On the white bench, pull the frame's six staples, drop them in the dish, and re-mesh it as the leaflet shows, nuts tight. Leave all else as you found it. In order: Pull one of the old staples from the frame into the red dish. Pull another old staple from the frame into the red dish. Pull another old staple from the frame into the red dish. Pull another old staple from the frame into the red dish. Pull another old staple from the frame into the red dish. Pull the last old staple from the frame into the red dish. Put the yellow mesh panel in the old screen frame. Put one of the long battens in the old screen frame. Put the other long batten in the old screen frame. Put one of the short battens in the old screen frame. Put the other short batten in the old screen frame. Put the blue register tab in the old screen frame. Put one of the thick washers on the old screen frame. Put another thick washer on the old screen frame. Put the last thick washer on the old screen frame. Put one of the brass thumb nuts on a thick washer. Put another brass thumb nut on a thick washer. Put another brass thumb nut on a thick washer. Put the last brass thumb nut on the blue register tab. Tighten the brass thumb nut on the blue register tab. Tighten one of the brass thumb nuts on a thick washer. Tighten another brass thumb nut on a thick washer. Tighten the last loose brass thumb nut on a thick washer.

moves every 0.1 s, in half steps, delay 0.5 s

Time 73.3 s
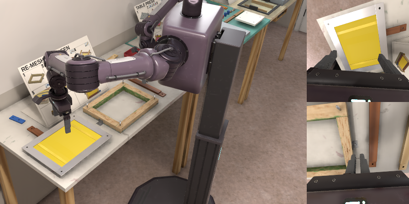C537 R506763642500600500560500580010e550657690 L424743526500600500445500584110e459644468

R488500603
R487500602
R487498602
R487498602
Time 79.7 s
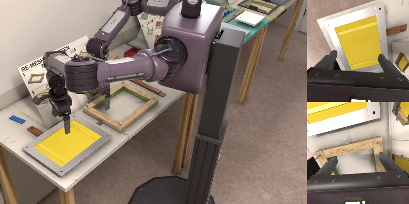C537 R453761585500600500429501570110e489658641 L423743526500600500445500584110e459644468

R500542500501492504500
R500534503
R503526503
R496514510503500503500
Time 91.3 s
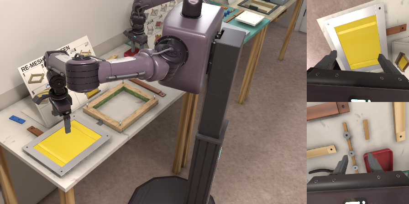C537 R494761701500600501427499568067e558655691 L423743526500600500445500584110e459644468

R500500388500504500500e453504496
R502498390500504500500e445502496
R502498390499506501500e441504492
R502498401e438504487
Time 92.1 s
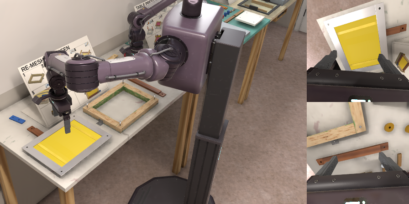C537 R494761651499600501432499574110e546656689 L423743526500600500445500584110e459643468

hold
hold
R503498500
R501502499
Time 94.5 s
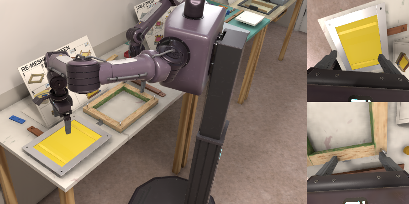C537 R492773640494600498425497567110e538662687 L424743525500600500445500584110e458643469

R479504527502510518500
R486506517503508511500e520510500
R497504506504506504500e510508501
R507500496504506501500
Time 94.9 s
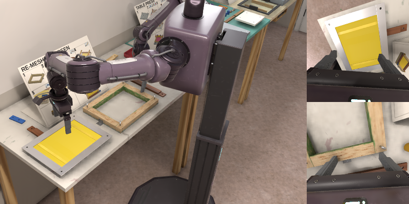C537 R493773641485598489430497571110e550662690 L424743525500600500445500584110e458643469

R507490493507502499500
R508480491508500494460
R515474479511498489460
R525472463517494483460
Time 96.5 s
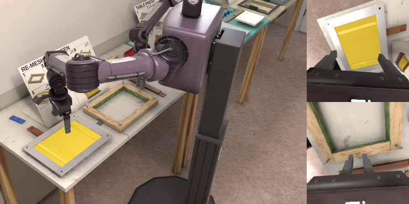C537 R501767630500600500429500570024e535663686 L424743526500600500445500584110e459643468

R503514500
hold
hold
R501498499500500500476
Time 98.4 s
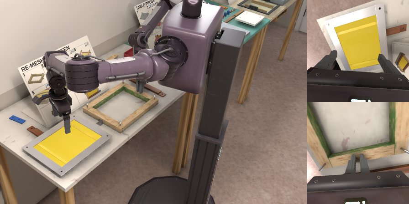C537 R500774630500600500429500570010e534667685 L423743526500600500445500584110e459644468

R500462534
R499476564
R498492591
R497498603
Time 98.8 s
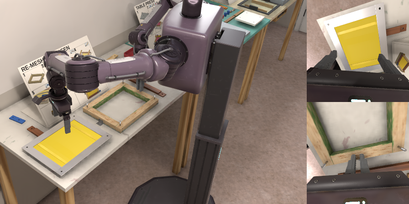C537 R501769630500600500429500570010e535664686 L423743526500600500445500584110e459644468

R496500605e554484508
R493500602
R493498602
R496498602
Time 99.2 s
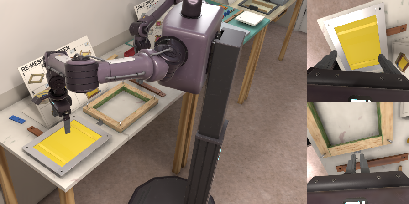C537 R500763641500600500429500570010e547660690 L423743526500600500445500584110e459644468

R496498602
R496498602
R496498602
R494500600
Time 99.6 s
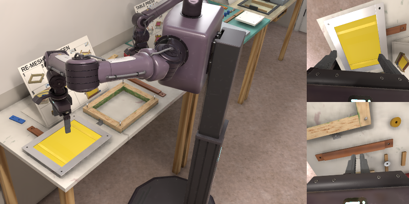C537 R498763664500600500429500570010e559657691 L423743526500600500445500584110e459643468

R495500599
R495498599
R494498600e458494500
R494502600
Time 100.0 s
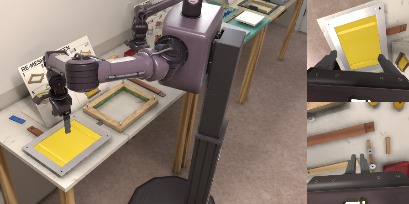C537 R497763687500600500429500570010e562657691 L423743526500600500445500584110e459643468

R494504598
R498520579
R498534557
R500542531
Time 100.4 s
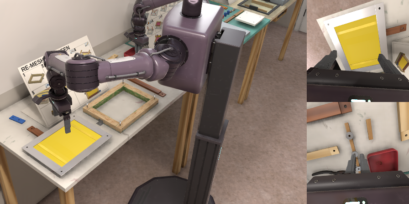C537 R496763710500600500429500570010e557657691 L423743526500600500445500584110e459643468

R502542510
R501526499
hold
hold
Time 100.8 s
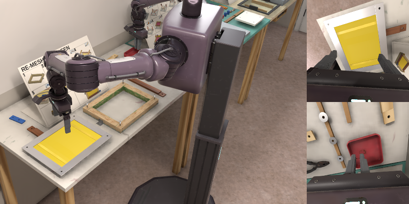C537 R494766730500600500429500570010e545660689 L423743526500600500445500584110e459644468

hold
R503498497500500500512
hold
hold
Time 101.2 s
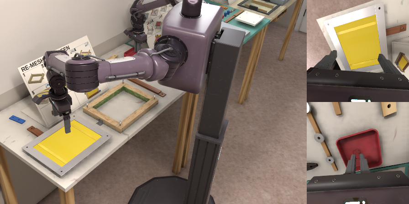C537 R494774733500600500429500570010e541664688 L423743526500600500445500584110e459644468

hold
R501492496
R500470497
R501448499
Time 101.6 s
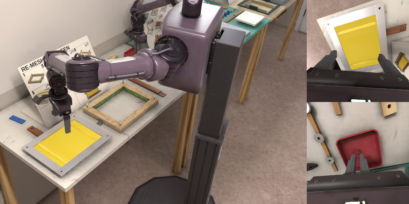C537 R494774733500600500429500570014e541664688 L423743526500600500445500584110e459644468

R503442497
R503448497
R503468497
hold
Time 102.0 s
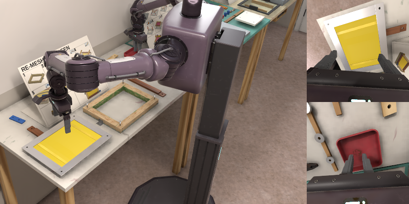C537 R494771733500600500429500570022e542663688 L423743526500600500445500584110e459644468

hold
hold
B500500499
B496505490
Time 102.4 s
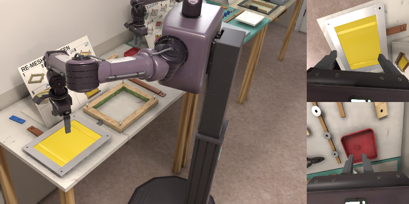C537 R494761733500600500429500570022e546658689 L424743526500600500445500584110e459644468

B490513473
B484521456
B480526446
B478528442
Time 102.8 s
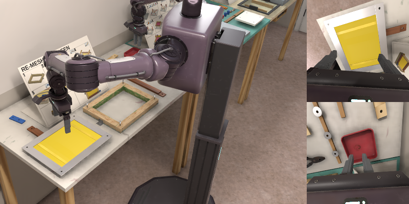C537 R494761733500600500429500570022e546658689 L423743526500600500445500584110e459644468

B479527444
B483523453
B489515468
B495506486
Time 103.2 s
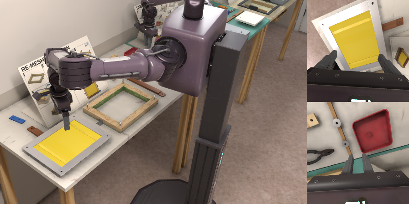C537 R519761729500600500438500578022e566658680 L424743533500600500456500590110e452644470

hold
hold
hold
hold
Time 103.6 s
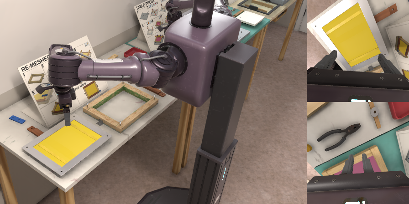C537 R548761720500600501450499586022e585658665 L425743539500600500469500595110e443644474

hold
hold
hold
hold
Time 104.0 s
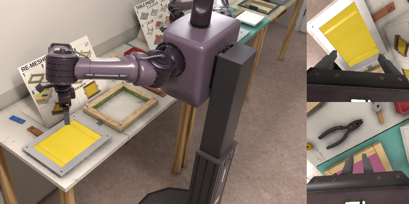C537 R548762721500600500450500586022e586658665 L424743540500600500470500595110e443644474

hold
R483488472500508500500 L513498487500478500460
R461480442500516500500 L522496474500458500460
R448472424500522500500 L525498469500452500460
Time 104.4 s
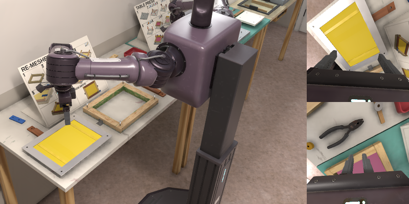C537 R548761720500600500450500587022e586658665 L425743540500600500469500595110e443644474

R442470413500526500500 L524500473501452501500
R438470412500526500500 L524502476500452500500
R437472413500526500500 L524506476501454499460
R437472413500526500500 L527510473504466504460
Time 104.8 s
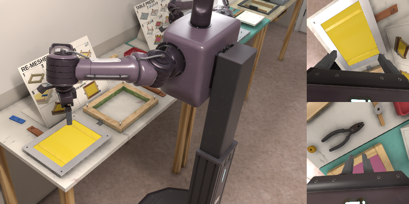C537 R543760715500600500455500589022e589657664 L427743538500600499455500589110e444645471

R438472412500528500500 L535516464506482508460
R440470410500528500500e463492503 L546530453510492513460
R440470410499526501500e458488503 L553544448514498517460
R438470412499526501500e448482502 L550546451516500518464
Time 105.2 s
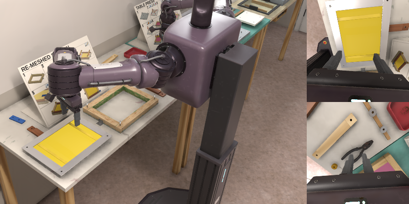C537 R530753696500600501474500597022e591655664 L432743532500600500425500567070e447647464

R438472414499526499500e438476501 L543544461514500520500
R443474421499524499500e436470496 L528534477519502524500e577514438
R450478428500522500500e441472492 L517524488523502528500e588498441
R454478435500522500500e445472491 L513518487524500532500e593488445
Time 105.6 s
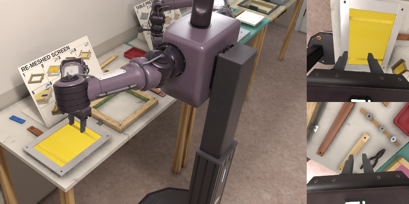C537 R516747676500600501494499600022e585653665 L441750523490599507420487559037e457655449

R461480440499520501500e449478489 L513512490522500529500e567488465
R464480445499516501500e450484488 L511512494520500528500e532492484
R464482448500516500500e450480485 L508512494520500528500e497496503
R463484450500516500500e450478482 L506512491519500527500e458500520
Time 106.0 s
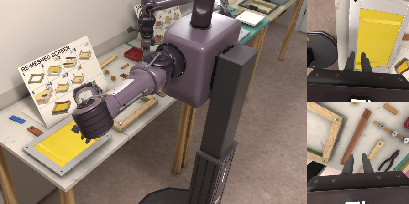C537 R503741659500600501513499599022e572648664 L448758517474594521425466556016e475658434

R464484451500516500500e453486482 L507512493517502525500e423510539
R463482450500516500500e453484479 L508512494517500525500e406534556
R461482442499516501500e447478474 L510514496520500528500e406568570
R458480437499518501500e443482470 L511514494524500532500e422596577
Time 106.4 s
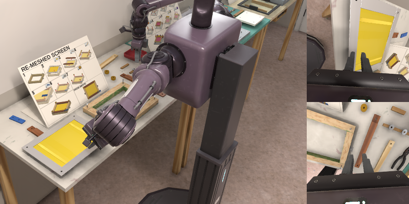C537 R494737646500600500527500596022e561643661 L450761515454582534434443549016e484656430

R461478440500518500500 L511512497523500531500e457602564
R471484455500514500500 L510510501517500522500e495578531
R481488468499510501500 L509508503514500517500e523554500
R484490473499510501500e473488479 L509506503513500515500e537540483
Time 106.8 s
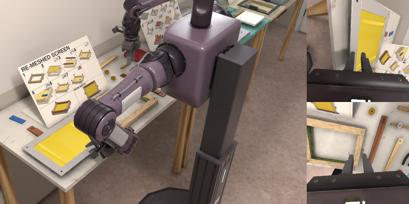C537 R484734634500600500539500592022e550638656 L452765513440567544446426540016e466663441

R483488475500508500500e470480473 L508504500510500515500e544534478
R481488473500508500500e471488475 L507506499509500514500e546530478
R481490471500508500500 L504510499510500515500e552532478
R481490471500508500500 L504512499514500520500e566544481
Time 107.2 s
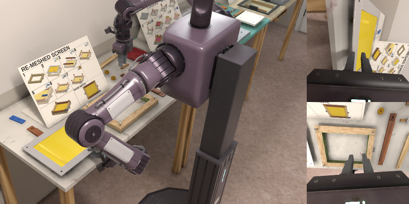C537 R477730623500600500549500587022e541637652 L453768512430549552461413529016e464680448

R481490471500510500500 L506512497519500524500e578552486
R483490475500508500500e477490478 L506514497519498527500e589558495
R491494486499504501500e487490485 L503518497523498531500e606570509
L504518496524500532500e611574524
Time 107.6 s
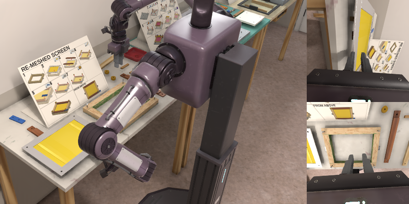C537 R472728617500600500555500584022e536634646 L454769512425536556471407521016e474688443

R504500501 L507510496513500521500e568544522
L504502499
hold
hold
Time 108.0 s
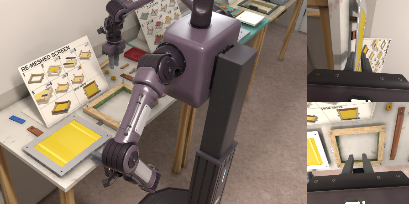C537 R468726612500600500559500580022e532632642 L454773512420510559491401506016e495701442

hold
hold
R507498501
R507498504
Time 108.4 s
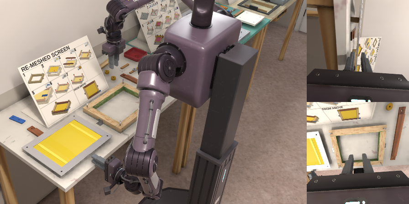C537 R468726612500600499560500580022e532632642 L455775511420500560501400500016e504707445

hold
hold
hold
L489500511e503502500
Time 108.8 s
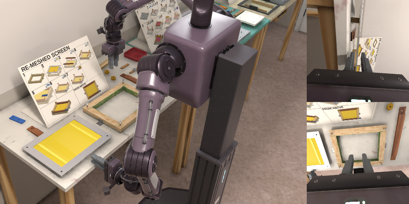C537 R468726612500600500559500580022e532632643 L455775511420500560500400500016e503707445

L476500521e503502500
L471498524e501502501
L471498524e503502503
L472498523e506504503
L476498521501500499500e506504503
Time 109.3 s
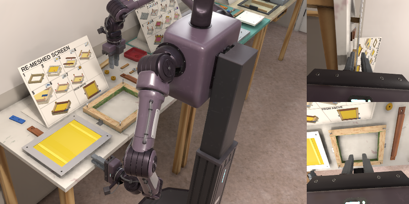C537 R469726612500600500559500580022e532632643 L455775511420500560500400500016e504707445

L487498513e501502501
L497498503
hold
L503498500500500500484
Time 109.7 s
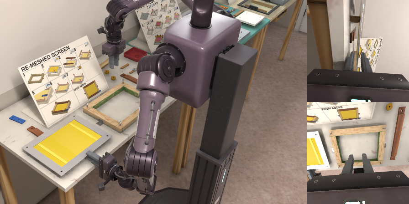C537 R469726612500600500559500580022e532632643 L447775517420500559500400500016e505708446

L501498501
hold
hold
hold
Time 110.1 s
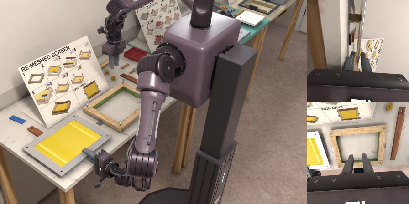C537 R469726612500600500559500580022e532632643 L445775519420500560500400499016e505708446

hold
hold
hold
L504468501
L507436507
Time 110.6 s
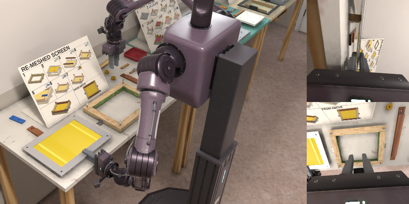C537 R469726612500600500559500580022e532632643 L445775519420500559500400500004e505708446

L524430532
L546444559
L559466577
L565486586
L566496587
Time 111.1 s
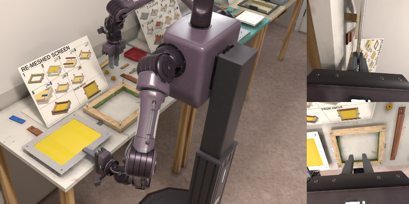C537 R469726612500600500559500580022e532632643 L445769520419502559498400501004e502703442

L566498587
L566500587
L566500587
L566498587
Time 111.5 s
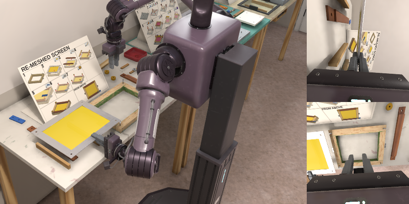C537 R469726612500600500559500580022e532632643 L457761535419501559499400500004e506707444

L567496585
L567498585e538534573
L566500587
L565504586
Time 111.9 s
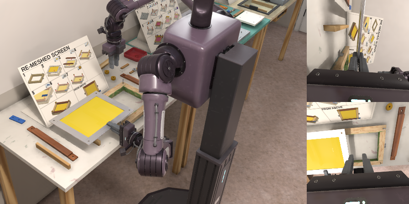C537 R469726612500600500559500580022e532632643 L471762555419501559499400500004e516717455

L563508581
L553508569
R503498497 L540504550
L521502524
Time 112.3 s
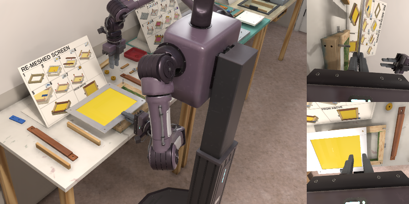C537 R469726612500600500559500580022e532632643 L485762574419501559499400500004e526724471

hold
L500498497
hold
L500496497501500504500
